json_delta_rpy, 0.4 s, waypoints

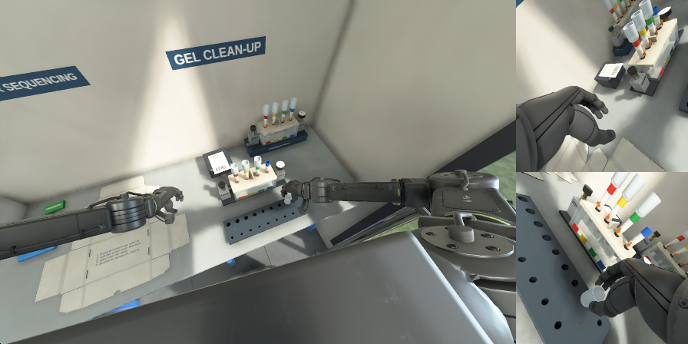R 399 -221 865, 0 0 -100, 88 47 0, 26, tips 12 20 105, 20 58 106, 5 59 105, -8 34 55, -18 33 50. L 417 195 983, 0 0 -100, -95 30 0, 28, tips 13 -19 105, 20 -60 106, 5 -60 105, -8 -34 55, -18 -33 50. Base. Head -14 56. Camera 122 -17 1534, 54 -13 -83, -24 -97 0

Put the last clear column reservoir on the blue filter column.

{"right": {"position": {"x": 0.0, "y": 0.2, "z": -4.5}, "grip": 0.09, "thumb": {"thumb_x": 0.9, "thumb_y": 7.2, "thumb_z": -1.2}, "index": {"index_x": -0.6, "index_y": -4.9, "index_z": -0.6}, "middle": {"middle_x": 0.0, "middle_y": -4.3, "middle_z": -0.8}, "ring": {"ring_x": 0.0, "ring_y": -0.1, "ring_z": -0.7}, "little": {"little_x": 0.2, "little_y": 0.0, "little_z": 0.0}}, "left": {"position": {"x": -0.1, "y": 0.1, "z": 0.0}, "grip": 0.35, "thumb": {"thumb_x": 0.2, "thumb_y": 0.0, "thumb_z": 0.0}, "index": {"index_x": 0.2, "index_y": -0.6, "index_z": -0.2}, "middle": {"middle_x": 0.0, "middle_y": 0.1, "middle_z": 0.0}, "ring": {"ring_x": 0.0, "ring_y": 0.0, "ring_z": 0.1}, "little": {"little_x": 0.2, "little_y": 0.1, "little_z": 0.0}}}
